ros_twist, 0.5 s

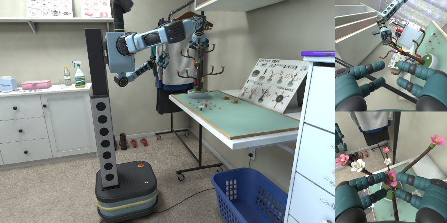R 559 -72 1162, 30 64 -71, 91 -41 0, 15, tips 19 -16 109, 19 16 109, -19 16 109, -19 -16 109. L 422 200 1091, 42 -89 18, -32 -33 -89, 20, tips 19 18 109, 19 -18 109, -19 -19 109, -19 19 109. Base. Camera -69 -1425 1168, 27 92 -29, 96 -29 -3

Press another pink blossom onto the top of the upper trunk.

right_twist: {linear: {x: -0.002, y: 0.001, z: -0.002}, angular: {x: 0.00, y: 0.00, z: 0.00}}
right_gripper: {position: 0.016}
right_thumb: {thumb_x: 0.000, thumb_y: 0.000, thumb_z: 0.000}
right_index: {index_x: 0.000, index_y: 0.000, index_z: 0.000}
right_middle: {middle_x: 0.000, middle_y: 0.000, middle_z: 0.000}
right_ring: {ring_x: 0.000, ring_y: 0.000, ring_z: 0.000}
left_twist: {linear: {x: 0.000, y: 0.002, z: 0.000}, angular: {x: 0.00, y: 0.00, z: 0.00}}
left_gripper: {position: 0.021}
left_thumb: {thumb_x: 0.000, thumb_y: 0.000, thumb_z: 0.000}
left_index: {index_x: 0.000, index_y: 0.000, index_z: 0.000}
left_middle: {middle_x: 0.000, middle_y: 0.000, middle_z: 0.000}
left_ring: {ring_x: 0.000, ring_y: 0.000, ring_z: 0.000}
cmd_vel: {linear: {x: 0.000, y: 0.000}, angular: {z: 0.000}}
